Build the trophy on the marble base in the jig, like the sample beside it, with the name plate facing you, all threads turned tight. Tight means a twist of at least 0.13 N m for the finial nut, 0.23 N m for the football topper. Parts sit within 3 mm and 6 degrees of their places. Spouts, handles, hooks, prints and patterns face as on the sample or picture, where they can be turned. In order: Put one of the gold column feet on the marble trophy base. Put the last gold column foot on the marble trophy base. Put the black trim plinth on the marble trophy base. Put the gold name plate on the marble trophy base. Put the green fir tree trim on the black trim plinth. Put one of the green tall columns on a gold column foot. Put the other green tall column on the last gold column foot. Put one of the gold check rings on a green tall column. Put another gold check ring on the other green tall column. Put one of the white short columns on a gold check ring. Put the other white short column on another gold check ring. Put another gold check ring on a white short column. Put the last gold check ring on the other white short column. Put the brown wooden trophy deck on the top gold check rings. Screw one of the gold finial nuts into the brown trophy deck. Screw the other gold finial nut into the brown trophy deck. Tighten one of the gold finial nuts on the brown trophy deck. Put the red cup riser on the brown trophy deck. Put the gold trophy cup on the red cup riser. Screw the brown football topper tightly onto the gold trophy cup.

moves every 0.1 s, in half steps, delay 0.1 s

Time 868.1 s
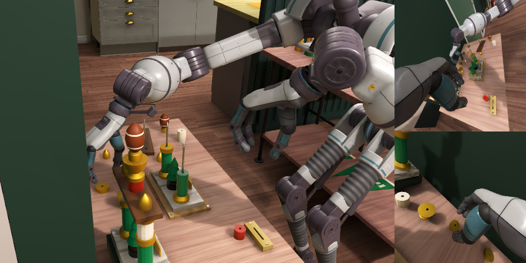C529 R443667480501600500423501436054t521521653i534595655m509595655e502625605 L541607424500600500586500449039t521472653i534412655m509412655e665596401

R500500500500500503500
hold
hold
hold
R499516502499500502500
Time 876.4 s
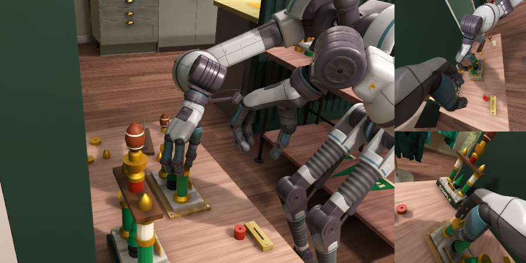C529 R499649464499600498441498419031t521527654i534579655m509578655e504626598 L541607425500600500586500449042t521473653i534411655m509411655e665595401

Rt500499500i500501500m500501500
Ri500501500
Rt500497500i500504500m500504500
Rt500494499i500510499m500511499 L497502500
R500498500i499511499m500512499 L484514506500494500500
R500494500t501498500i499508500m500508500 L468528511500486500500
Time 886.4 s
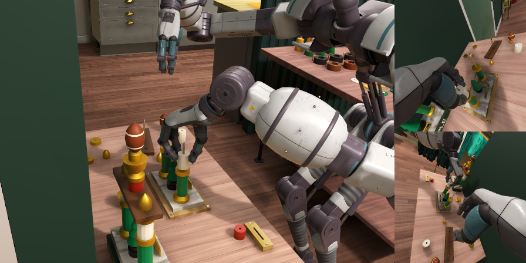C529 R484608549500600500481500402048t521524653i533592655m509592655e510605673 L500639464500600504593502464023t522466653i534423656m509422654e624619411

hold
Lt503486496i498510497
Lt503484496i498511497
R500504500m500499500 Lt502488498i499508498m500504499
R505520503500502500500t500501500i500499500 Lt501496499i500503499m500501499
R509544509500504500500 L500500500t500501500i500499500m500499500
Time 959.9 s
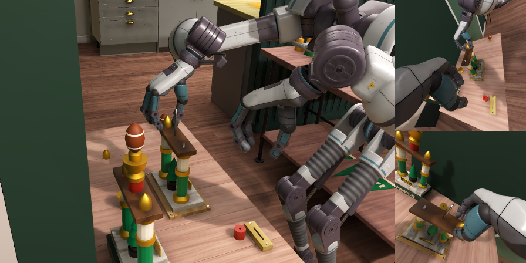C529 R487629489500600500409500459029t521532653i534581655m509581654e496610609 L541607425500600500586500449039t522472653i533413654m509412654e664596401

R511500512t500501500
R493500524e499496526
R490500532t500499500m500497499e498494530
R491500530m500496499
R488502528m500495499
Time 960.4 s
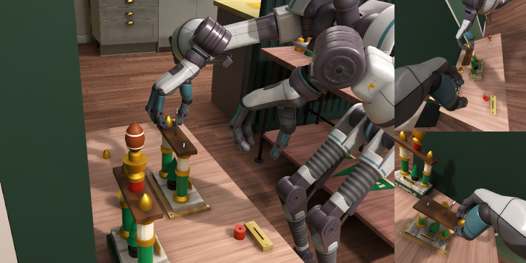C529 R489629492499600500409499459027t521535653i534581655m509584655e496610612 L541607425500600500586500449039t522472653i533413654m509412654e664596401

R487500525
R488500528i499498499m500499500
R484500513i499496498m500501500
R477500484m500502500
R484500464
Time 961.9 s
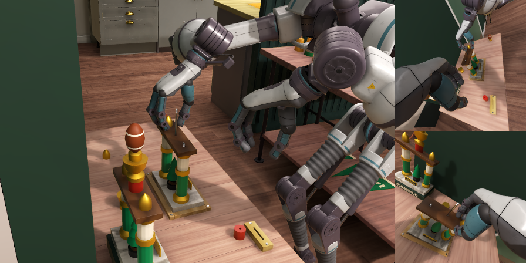C529 R490629490499600500409499459027t522536653i534581655m509585655e497610610 L541607424500600500586500449039t522472653i533413654m509412654e664596401

R488500528m500495499
R487500525m500496499
R489500526m500499499
R484500513i499496499m500501500
R476500486i499495499
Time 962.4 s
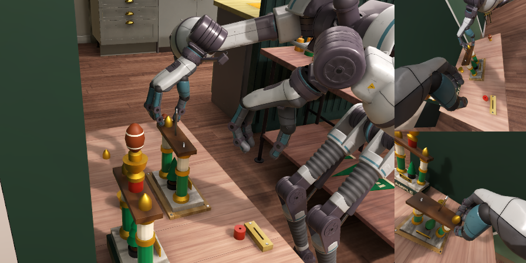C529 R487629497500600500409499459027t521535653i534585655m509580654e497611618 L541607424500600500586500449039t522472653i533413654m509412654e665596401

R484500467e496490471
R502500465i501500500
R515500479i500501500
R517500493t503502500i500501500
R512500501500472500500t503503500
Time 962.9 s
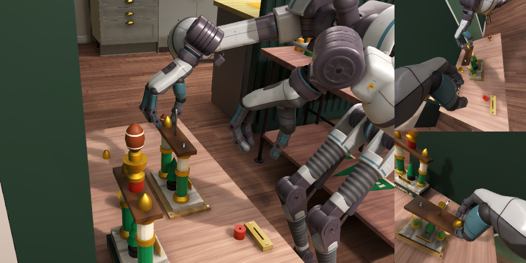C529 R486629493500600500409500459028t519532653i534581654m509581654e496610613 L541607425500600500586500449039t522472653i533413654m509412654e664596401

R505500503500428500500t502502500
R499500504500400500500t500501500e498482579
R498500503498396499500e498474569
R499500502497412498500t499500500e497470549
R500502503497448498500
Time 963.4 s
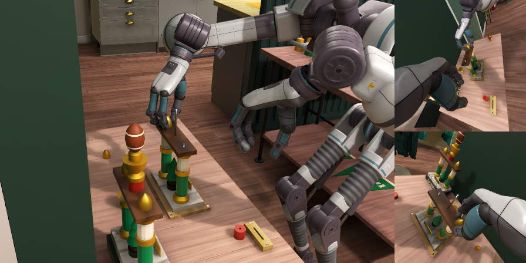C529 R487629493499600501447501415026t522535653i533581654m509581654e496607625 L541607425500600500586500449039t522472653i533413654m509412654e664596401

R501502506e502504514
Rt500499500e503514502
hold
R500502500
hold
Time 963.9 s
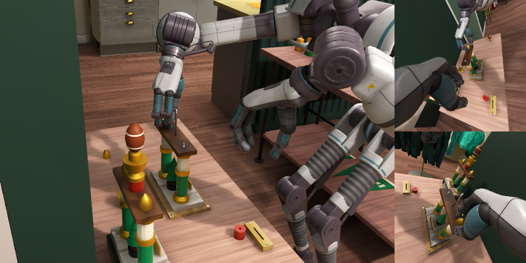C529 R487629493500600500467500405025t521536653i533581654m509581654e496606628 L541607425500600500586500449039t522472653i533413654m509412654e664596401

Rt500501500i500498500m500498500
Rt500504500i500496500m500495500
Ri500496500
Rt500504500i500496500m500501500
Rt500504500i500501500m500501499
Rt500504500
Rt500504500
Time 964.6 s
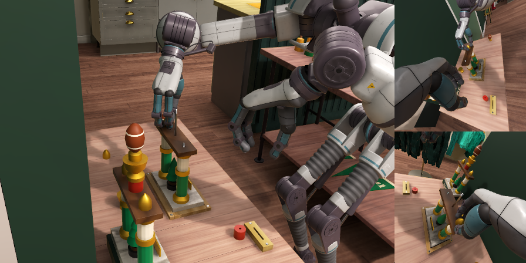C529 R487629493500600500467500406020t521539653i534579655m509581654e496606628 L541607425500600500586500449039t522472653i533413654m509412654e664596401

Rt500505500
Rt501509498i499495499m499495499
Rt502522492i498488497m499489496
Rt504535485i498481494m499483493
Rt504535484m499483493
R498502499500510500500t504536484i497482494m499482493
R500502497500544500500m499482492
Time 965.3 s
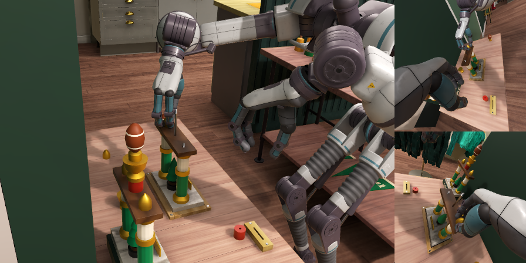C529 R488629494500600500467500406013t522544653i535575654m509579654e496607628 L541607425500600500586500449039t522472653i533413654m509412654e664596401

R500502497499566502500
R498502499499548502500
hold
hold
R498502499500516500500
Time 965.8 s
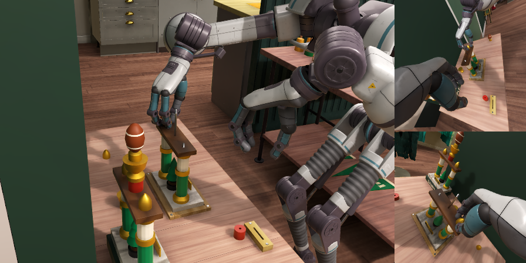C529 R488629493500600500439500421013t521544653i534575654m508579654e496607625 L541607425500600500586500449039t522472653i533413654m509412654e664596401

R498502499500534500500
R500502497502546501500
R498502499502548501500e498496464
R498502499500532500500
R499502502499514502500
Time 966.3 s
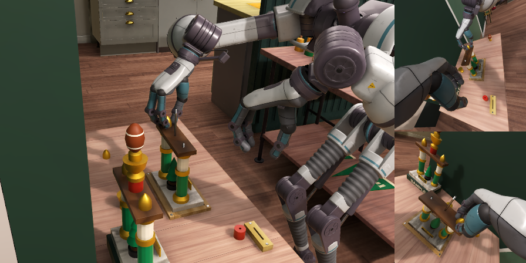C529 R488629493500600500418500443013t520544653i534575654m508579654e496607619 L541607425500600500586500449039t522472653i533413654m509412654e664596401

R499502502
hold
R498502499502506501500
R498502499500536500500
R500502497500564500500
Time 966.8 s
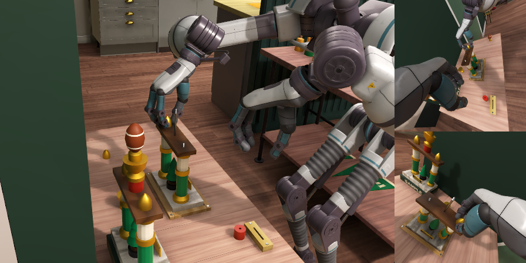C529 R488629493500600500414500449013t520544653i534575654m508579654e496607618 L541607425500600500586500449039t522472653i533413654m509412654e664596401

R500502497500554500500e501500447
R501502498502524501500
hold
hold
R500502500500536500500t508535485e492460473
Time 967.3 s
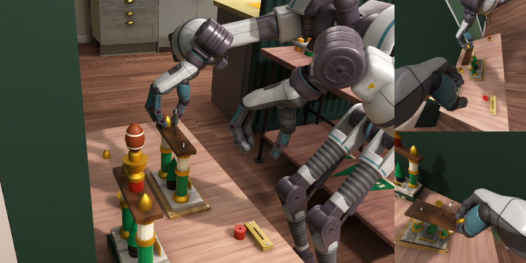C529 R488629493500600500403500476013t519544653i533575654m508580654e496607609 L541607425500600500586500449039t522472653i533413654m509412654e664596401

R500502497500566500500e487422449
R500502497502556501500e491434454
hold
hold
hold
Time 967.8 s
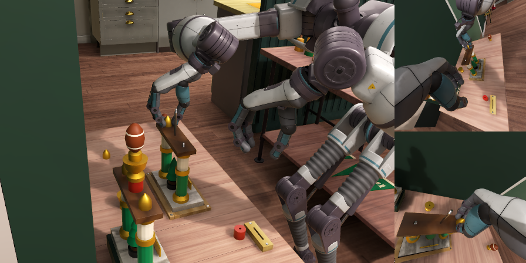C529 R488629492500600500400500508013t519544653i533575654m508580654e494597601 L541607424500600500586500449039t522472653i533413654m509412654e664596401

R498502499500524500500e498464479
R500502497500550500500t509535484e494408464
R498502499502558501500e497380452
R497502500502540501500e500418468
hold
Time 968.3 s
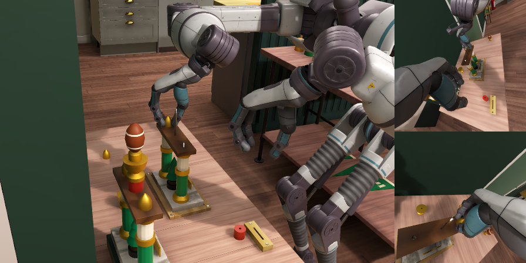C529 R488629492500600500407500537013t519544652i534575654m508580654e493582596 L541607425500600500586500449039t522472653i533413654m509412654e664596401

hold
hold
R499500502t507527489i498488495m500485494e500490500
Rt502509497i499496498m500495498e499480504
Rt499500500i500501500m499500500e499476504
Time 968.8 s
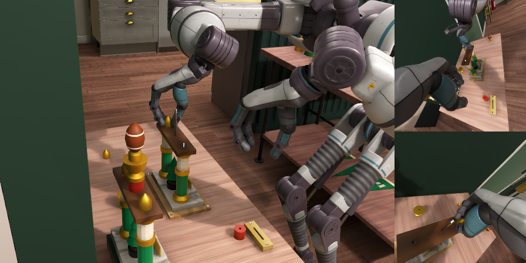C529 R488629492500600500409500541013t519544653i534574654m509580654e493577594 L541607425500600500586500449039t522472653i533413654m509412654e664596401

R496498502t500499500m500501500e499478504
R495500504i500501500m500501500e500474503
R495500504500494500500t500501499i500501500m500501500e500476507
R496500502500468500500t500500499i500503500m500503500e497478529
R497502500501440498500t500499499i500504500m500504500
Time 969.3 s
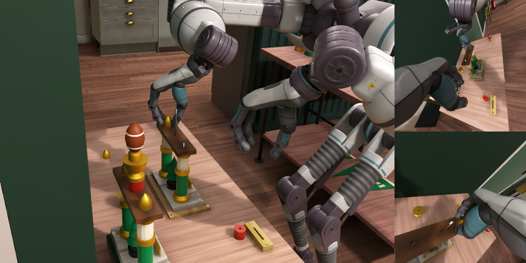C529 R487629492500600500407500538020t519539653i534577654m508582654e494571594 L541607425500600500586500449039t522472653i533413654m509412654e664596401

R498500503500424500500m500502500e492484577
R499500504498420499500m500499500
R500500503498420499500t498500499
R498500499498424499500t498501499m500497500e497508581
R491500496497450500500
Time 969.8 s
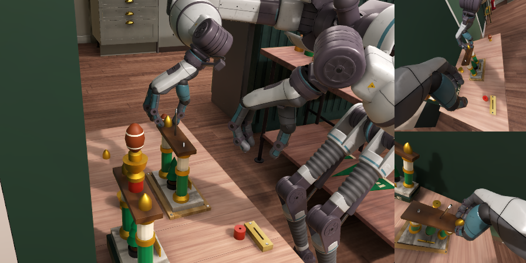C529 R487629493500600501403500474024t519537652i534580654m508583654e492568611 L541607425500600500586500449039t522472653i533413654m509412654e665596401

R487500491497478500500t499502500m500498500
R491500481t499504500i499500500
R502500472t503503500m501499500
R523500477t505502500i500501500m501500500e501494474
R536500486t507503500
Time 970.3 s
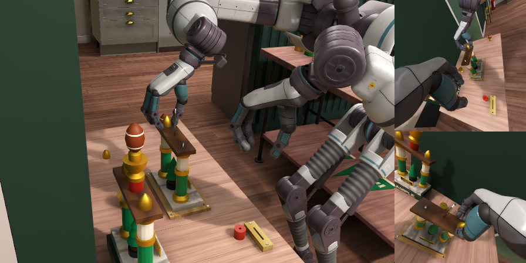C529 R487629489500600500408500460027t518533653i533580654m509581654e492569615 L541607425500600500586500449039t522472653i533413654m509412654e664596401

R527500504m500501500
R505502518t501500500
R492500529
R490500532t499499500m499496499
R490502532m499494499
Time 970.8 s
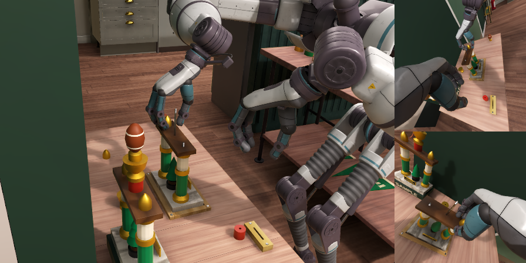C529 R490629492499600500409499459028t522535653i534581654m510586655e492568616 L541607424500600500586500449039t522472653i533413654m509412654e665596401

R487500530m499493498
R486500527i500499500m500495499
R487500525i499496500m500499500e502498526
R482500502i499495500m500501501e500494503
R477500477i499495499m500502500
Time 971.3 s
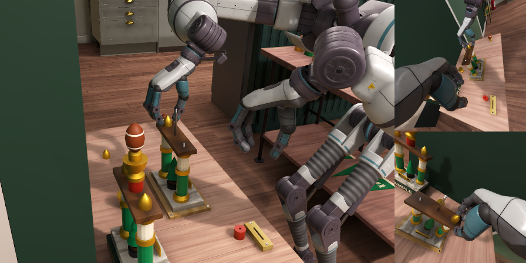C529 R486629498500600500409500459027t522535653i534584655m509579654e492569624 L541607425500600500586500449039t522472653i533413654m509412654e664596401

R486500464i499497499m500502500
R505502465i499500500
R513500468t502502500i500501500
R515500469t505504500
R526500477t505506500i501501500e501494471
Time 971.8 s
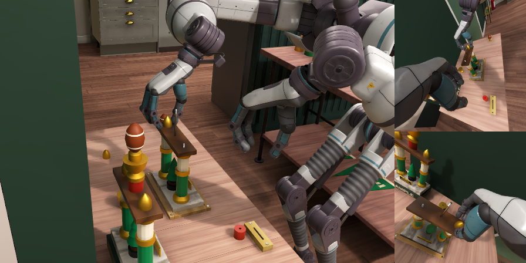C529 R486629491500600500409500459030t519531653i533580654m509581654e492569617 L541607425500600500586500449039t522472653i533413654m509412654e664596401

R537500489
R527500504t503503500
R503500519t500499500
R491500530t499499500
R490500532t498498500m500496499
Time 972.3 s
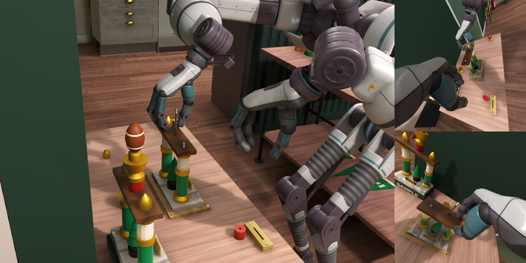C529 R490629490500600500409500459027t523536653i534581654m509585655e492568615 L541607424500600500586500449039t522472653i533413654m509412654e664596401

R489500529
R486500527m500494499
R486500527e502494528
R487500525m500500501
R482500502i499496499m500502500
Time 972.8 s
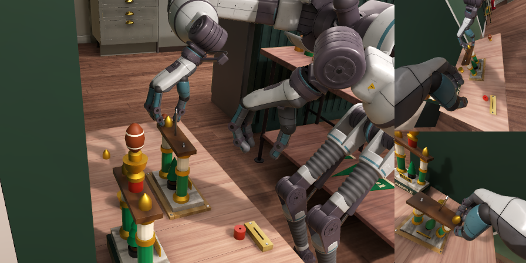C529 R487629497500600500409500459027t521535653i535584655m509579654e492569622 L541607424500600500586500449039t522472653i533413654m509412654e665596401

R477500477i499495499m500502500
R489500463i499498500
R507502469
R518500485t503502500i500501500
R518500498499494502500
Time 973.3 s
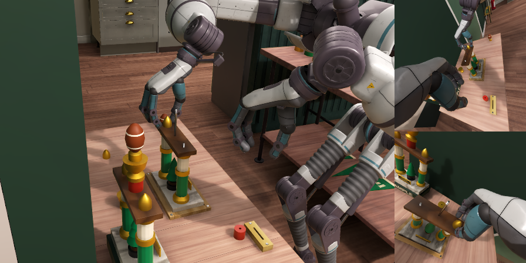C529 R485629493500600500409500459028t518532653i533580654m509581654e492569619 L541607425500600500586500449039t522472653i533413654m509412654e664596401

R510500502500460500500t504503500e502498536
R503500502500424500500t501501500e504502564
R498500503498410499500
R499500502498414499500t499500500
R497500500498422499500e504512539
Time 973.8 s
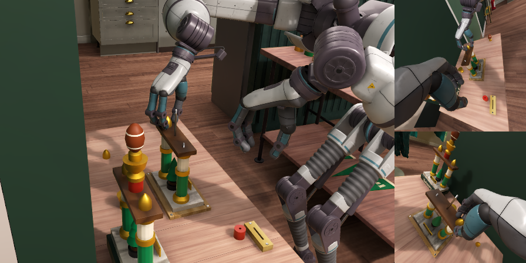C529 R487629493500600501439500421026t522535653i533581654m509581654e492570628 L541607425500600500586500449039t522472653i533413654m509412654e664596401

R499500502498444499500
R503502507498474499500
R504504508
hold
Rt500498500
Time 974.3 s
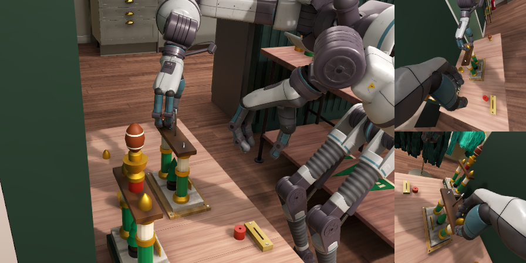C529 R488629494499600500467500405025t521536653i533581654m509582655e493572633 L541607425500600500586500449039t522472653i533413654m509412654e664596401

hold
Rt500499500i500501500
Rt500504500i500497500
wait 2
Rt500505500i500501500
Ri500502500m500499500
Rt500505500
Rt500505500
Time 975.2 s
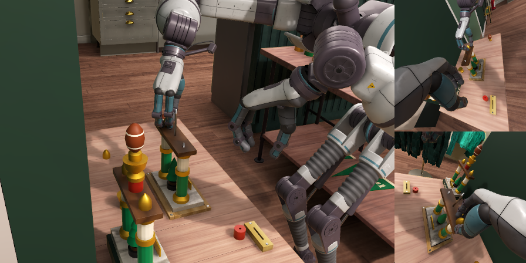C529 R488629494500600500467500405021t521541654i534581654m509583655e493572634 L541607425500600500586500449039t522472653i533413654m509412654e664596401

Rt500505499
Rt500506499
Rt500503499
Rt501510497i499496499m500494498
Rt503524491i498489497m499487495
Rt504536484i498483494m499481492
Rt504536484i498484495
R500502497500524500500m499482492e499522492
R500502497500556500500e497554481
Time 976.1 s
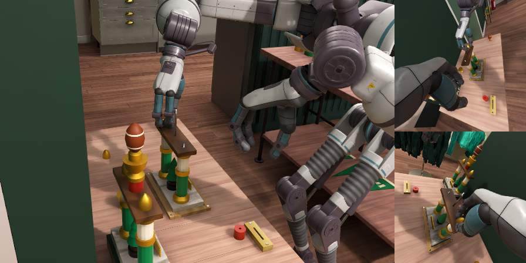C529 R488629494500600500467500405014t521546653i534578653m509581654e493572634 L541607425500600500586500449039t522472653i533413654m509412654e664596401

R498502499497560500500m499481492
R496500499499536502500t506534484
hold
hold
hold
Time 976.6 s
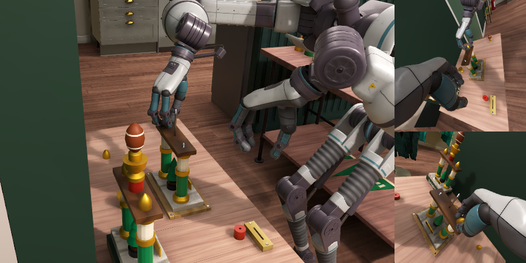C529 R488629493500600500439500421013t519546652i534576653m509582654e493579630 L541607424500600500586500449039t522472653i533413654m509412654e664596401

R497502500499518502500t508534484
R498502499500534500500
R498502499500546500500
R498502499500548500500
R498502499502534501500
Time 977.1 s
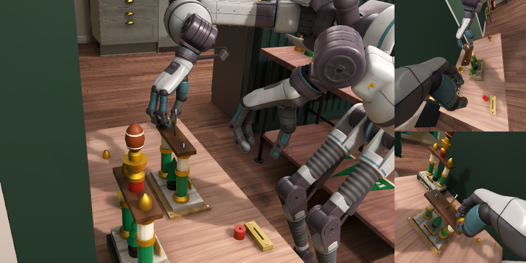C529 R489629493500600500425500434013t519546652i534577653m509582654e492579626 L541607425500600500586500449039t522472653i533413654m509412654e664596401

hold
hold
hold
R499500502500516500500t509534484
R500502500500532500500
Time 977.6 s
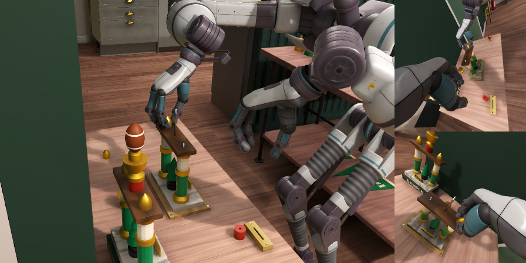C529 R489629493500600500416500445013t519546652i534577653m509582655e492579623 L541607425500600500586500449039t522472653i533413654m509412654e664596401

R500502497500546500500
R500502497500548500500e500494448
R500502500502534501500
R500502500
hold
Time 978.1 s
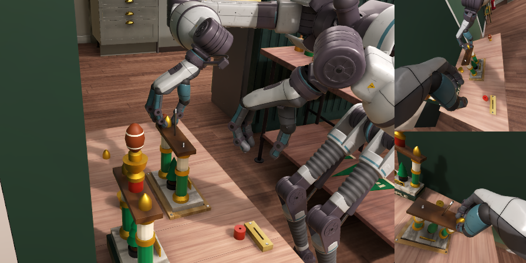C529 R489629493500600500403500474013t519546652i534577653m509582655e492578614 L541607425500600500586500449039t522472653i533413654m509412654e664596401

Rt510534484m499479491
R497500500500506500500
R498502499500538500500
R500502497500566500500e504492432
R500502497500554500500
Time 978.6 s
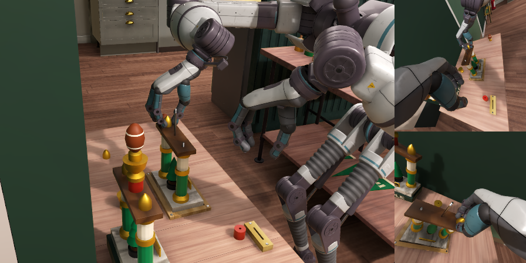C529 R489629493500600500401500485013t519546652i534577654m509582654e492579611 L541607425500600500586500449039t522472653i533413654m509412654e664596401

R500500497502524501500
R499500502t513534484i497487495
hold
Rt510526490i497490497m499485494e500492500
Rt502509497i499496499m500495498e500482500
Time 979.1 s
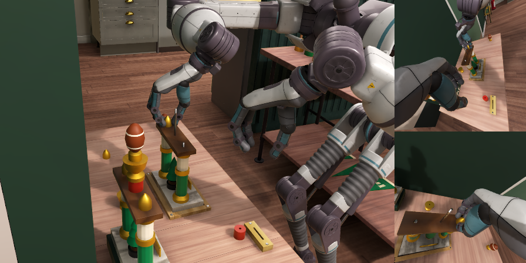C529 R489629493500600500400500508013t519546652i534577654m509582654e492577603 L541607425500600500586500449039t522472653i533413654m509412654e664596401

Rt499500500i500499500m500501500e500476500
R497498500t499499500i500500499e500476500
R494498501i500501500m500501500e501474498
R492500501t500500499m500501500
R493500500500494500500t500499499i500503500m500503500
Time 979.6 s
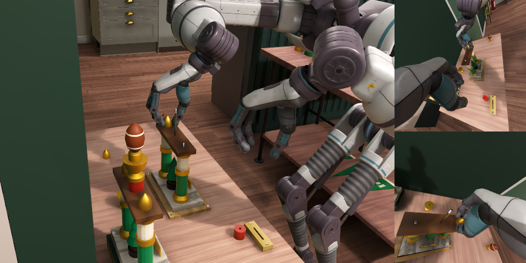C529 R488629493500600500400500508018t518543653i535578653m508583655e492572603 L541607425500600500586500449039t522472653i533413654m509412654e664596401

R494502501500458500500t500500499
R497500500500418500500t500501499i500501500m500501500
R498500503498396499500i500499500m500499500
R497500505498398499500t499503499i500498500m500497500
R498500506497432500500t499504499i500498500
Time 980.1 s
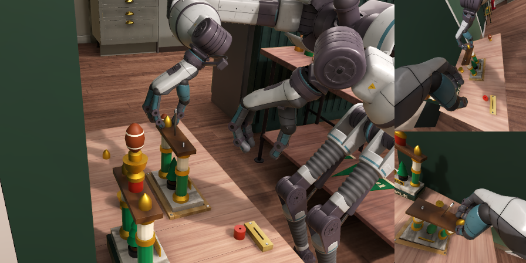C529 R488629492500600501407500463024t518539653i535580654m509585655e492572616 L541607425500600500586500449039t522472653i533413654m509412654e665596401

R501502506m500497500
Rt500504499
R503502500
Rt500503499
hold
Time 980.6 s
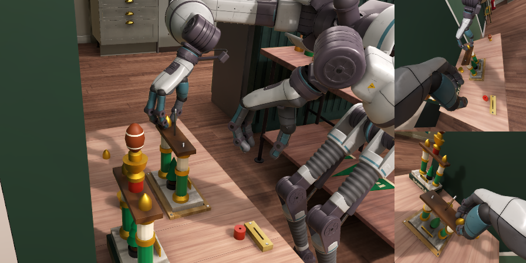C529 R488629493499600500422500437019t517541652i535578654m508582655e492575625 L541607425500600500586500449039t522472653i533413654m509412654e665596401

Rt504497501i499501501m501500500
Rt504496502i499498501
Ri499497501
Rt502498501i500496500
Rt501501500i500499500m500499500
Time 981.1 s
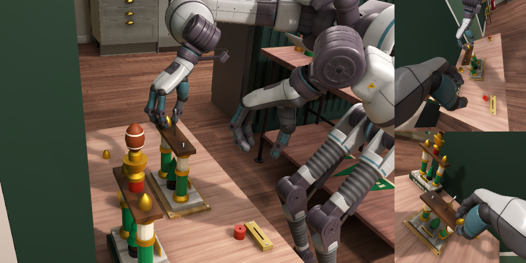C529 R488629493499600500422499437022t521538653i534578655m509582655e492575626 L541607425500600500586500449039t522472653i533413654m509412654e664596401

Rt502515496i499493498m499493498
Rt503528490i498487495m499486495
Rt504536485i497482493m499482492
R499502502501502498500t504533486
R499500502500518500500i497484494m499482492
